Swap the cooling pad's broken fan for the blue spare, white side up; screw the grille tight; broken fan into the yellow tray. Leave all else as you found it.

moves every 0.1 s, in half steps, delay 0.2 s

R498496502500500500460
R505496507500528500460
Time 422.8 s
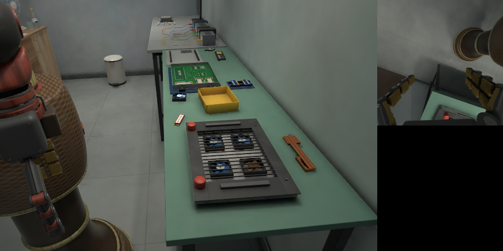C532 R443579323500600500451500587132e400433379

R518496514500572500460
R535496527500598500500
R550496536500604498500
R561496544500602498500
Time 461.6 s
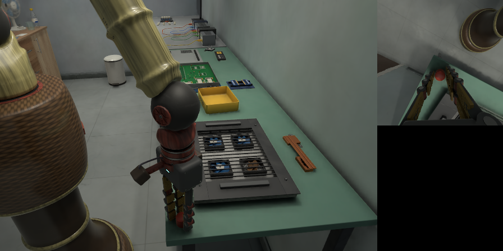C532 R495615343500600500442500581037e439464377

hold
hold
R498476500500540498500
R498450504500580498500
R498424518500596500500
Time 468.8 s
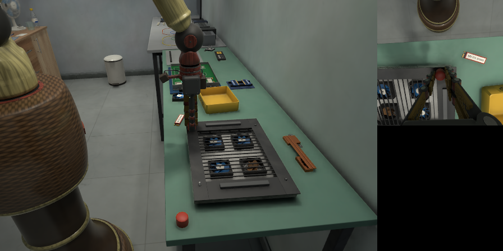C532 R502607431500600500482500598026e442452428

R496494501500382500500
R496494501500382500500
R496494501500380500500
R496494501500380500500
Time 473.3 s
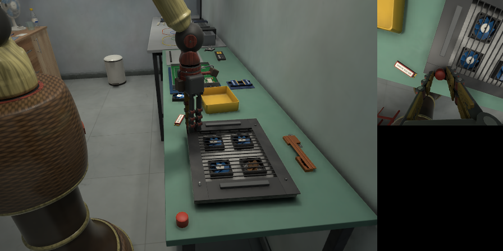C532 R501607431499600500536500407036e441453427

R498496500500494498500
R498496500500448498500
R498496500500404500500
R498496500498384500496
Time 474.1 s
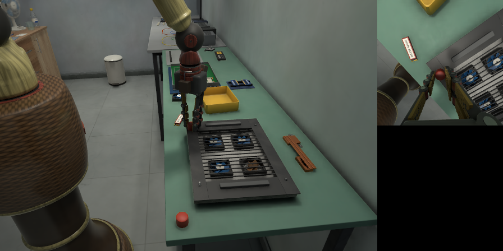C532 R501607431499600500592501461027e441453428

R498496502500380500500
R498496502500380500500
R498496502500382500500
R498496502500382500500
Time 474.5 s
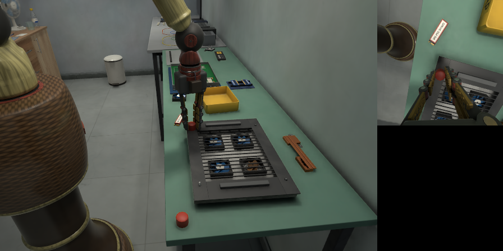C532 R501607431499600500588501548027e441453428

R498496502500380500500
R498496502500380500500
R498496502500380500500
R498496502500382500500
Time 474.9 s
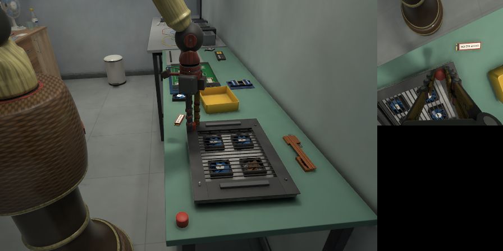C532 R502607431500600500517500598027e441452428

R498496502500382500500
R496496501500380500500
R496496501500380500500
R496496501500382500500
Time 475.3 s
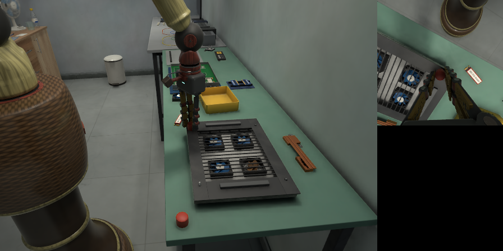C532 R502607431500600500434500575027e441452428

R496496501500382500500
R496496501500380500500
R496496501500380500500
R496496501500380500500
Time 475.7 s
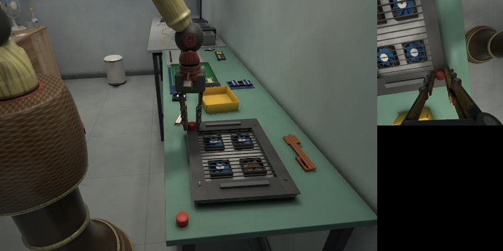C532 R502607431500600500400500495027e441452428

R496496500500382500500
R496496500500382500500
R496496500500386500510
R498496500500418500509
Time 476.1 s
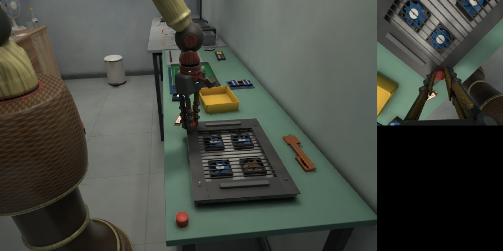C532 R502607431500600500442500419027e441452427

R498496500500456500500
R498496500500482498500
hold
R498496502500500500500
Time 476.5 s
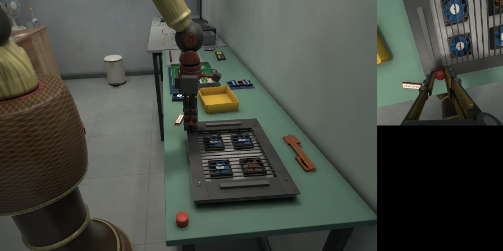C532 R502607431500600500490500400028e441453427

hold
hold
hold
R496496500500550500500
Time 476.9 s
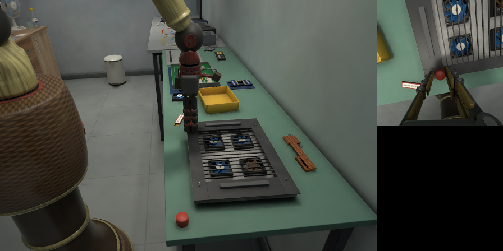C532 R502607431500600500491500400036e441453427

R496496500500600500500
R498498500500618500500
R498498500500620500500
R498496502500620500500
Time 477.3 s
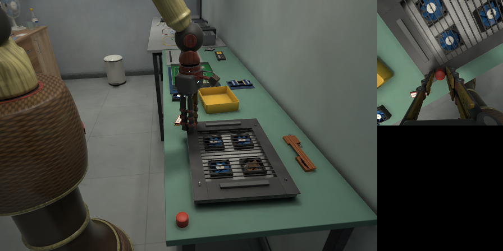C532 R501607431500600501446500416036e441452427

R498496502500618500500
R498496502500618500500
R496496500500620500500
R498496500500620500500
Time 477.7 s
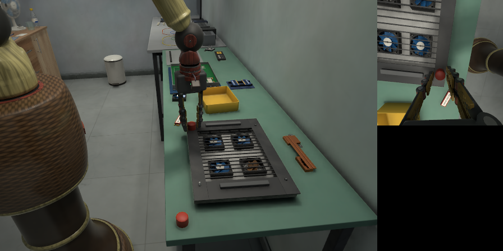C532 R502607431500600501401500490036e441453427

R498498500500618500500
R498498502500618500500
R496496501500620500500
R496496500500620500500
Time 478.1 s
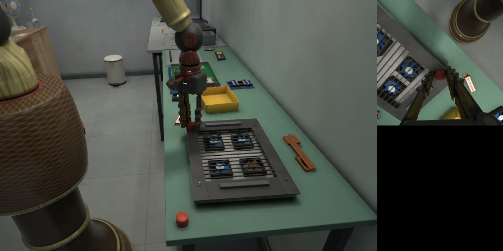C532 R502607431500600500430500571036e441453427

R496496500500618500500
R498496500500618500500
R498496502500620500500
R498496502500620500500
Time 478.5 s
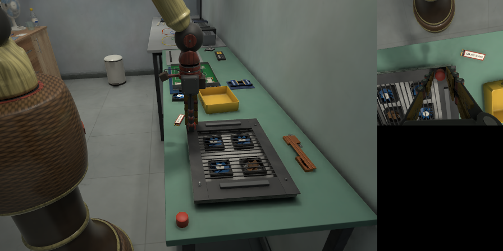C532 R501607431500600500513500599036e441453428

R498496502500618500500
R498496500500618500500
R496498500500620498500
R496498501500620498500
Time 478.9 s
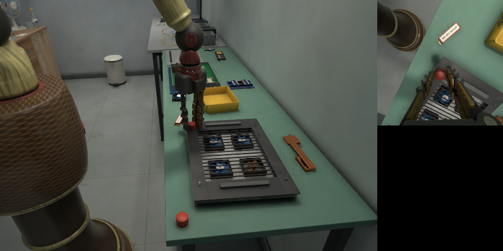C532 R502607431499600500585501552036e441453428

R496496501500620500500
R498496502500618500500
R498496500500618500500
R498496500500620500500
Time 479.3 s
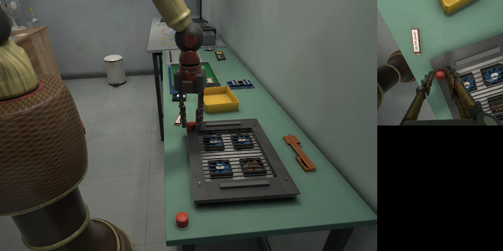C532 R501607431500600500594500465036e441453428

R498496500500614498487
R496498501500582498500
R496496501500548500500
hold
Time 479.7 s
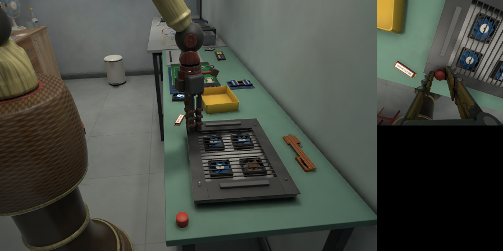C532 R502607431500600500535500406036e441453427

R498496500500494500500
R498498500500448500500
R498496500500404500500
R498496500500384500500
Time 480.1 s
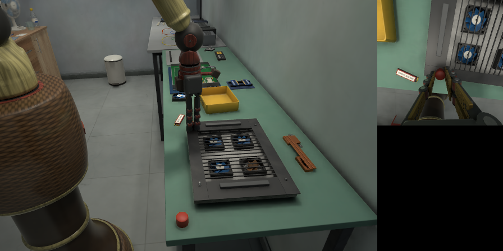C532 R501607431500600500530500405027e441453427

R498496502500380500500
R498496502500380500500
R498496502500380500500
R498496502500382500500
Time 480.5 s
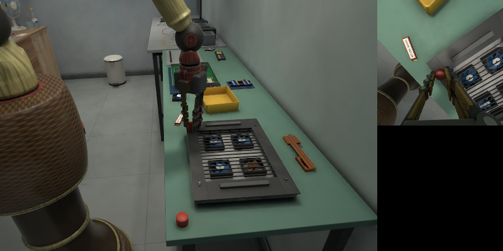C532 R501607431499600500592501461027e441453427

R498496502500382500500
R498496502500380500500
R498496502500380500500
R498496502500380500500
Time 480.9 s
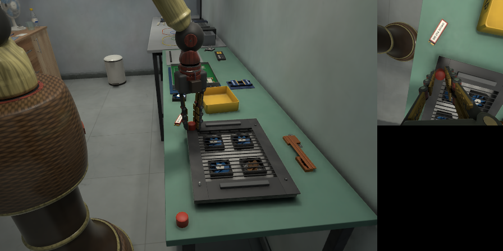C532 R501607431500600500588501547027e441453428

R498496502500382500500
R496496501500382500500
R496496501500380500500
R496496501500380500500
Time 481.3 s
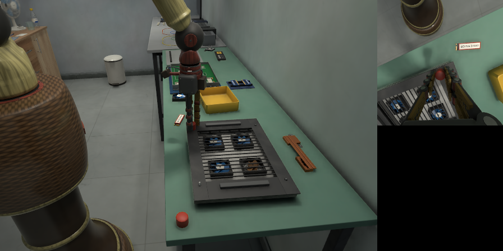C532 R502607431500600500518500598027e441453428

R496496501500380500500
R496496501500382500500
R496496501500382500500
R496496501500380500500
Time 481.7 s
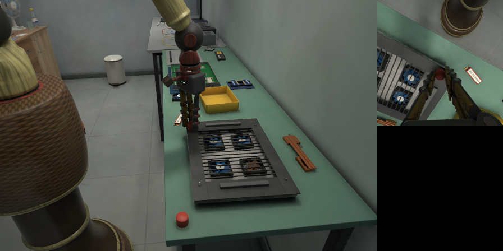C532 R502607431500600500434500575027e440453428

R496496500500380500500
R496496500498382500500
R496496500498382500500
R496496500500380500500
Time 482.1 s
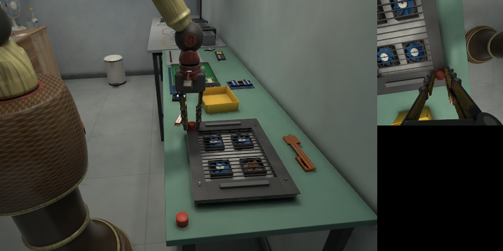C532 R502607431500600500400500495027e440453427

R496496500500380500500
R498496500500380500500
R498496500500386500510
R498496500500420500509
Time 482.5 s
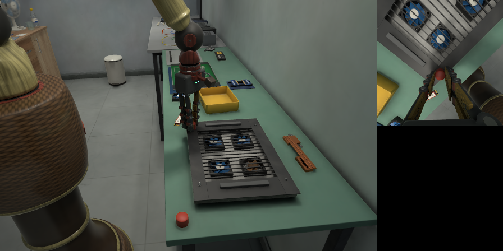C532 R501607431500600500442500418027e440452427

R498496500498456500500
R498496500500482498500
Re522494505
R496498500500500500500
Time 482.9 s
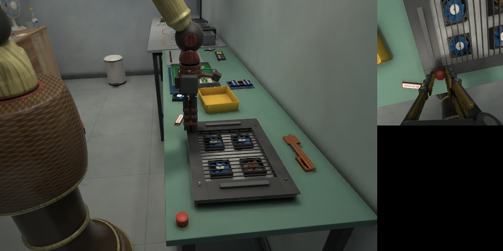C532 R502607431500600500490500400030e441453428

R498498502
R498496502
hold
hold
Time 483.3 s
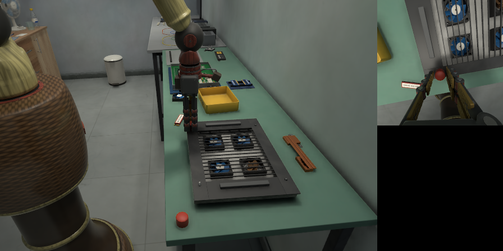C532 R502607431500600500491500400036e442452427

hold
hold
R498498502500550500500
R498498502500600500500
R498496500500618500500
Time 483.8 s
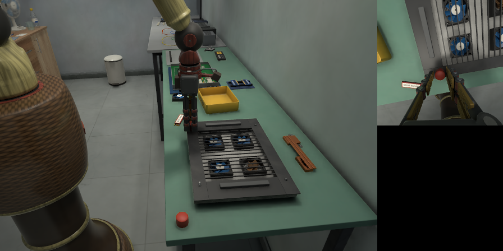C532 R501607431500600500491500400036e441452427

R498496500500618500500
R498496500500618500500
R496496501500620500500
R498496502500620500500
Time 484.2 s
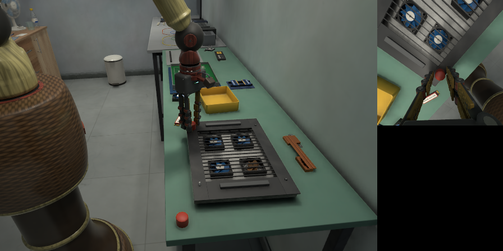C532 R502607431500600500421500438036e442452427

R498496500500618500500
R498498500500618500500
R496498500500620500500
R496496501500620500500
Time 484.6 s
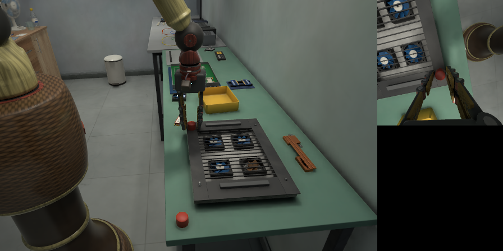C532 R502607431500600500403500523036e441452427

R498496502500620500500
R498496502500618500500
R498496500500618500500
R496496500500620500500
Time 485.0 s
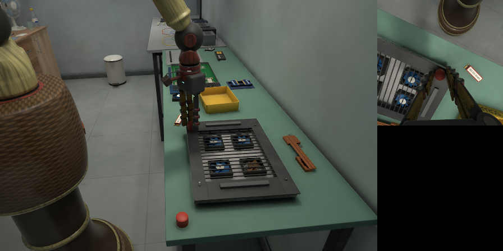C532 R502607431500600500458500591036e441452428

R496496500500620500500
R498496502500618500500
R498496502500618500500
R496498501500620500500
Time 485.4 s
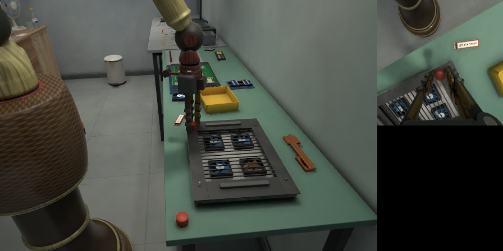C532 R501607431500600500545500589036e441452428

R496498500500620498500
R498496500500618498500
R498496502500618500500
R498496502500620500500
